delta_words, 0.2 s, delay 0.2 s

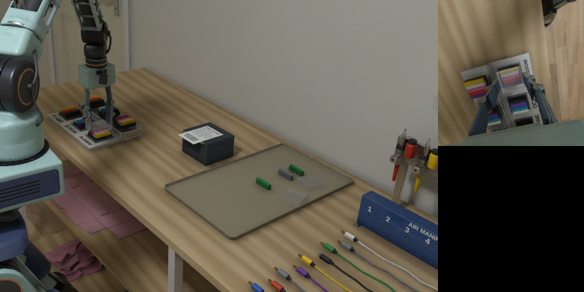R -335 705 1529, 0 100 0, -77 0 -64, 57. Base. Camera 1533, 3 45 89, 100 -6 0

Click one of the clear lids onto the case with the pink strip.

R down 3 tipaway 0 close 8 B500500500
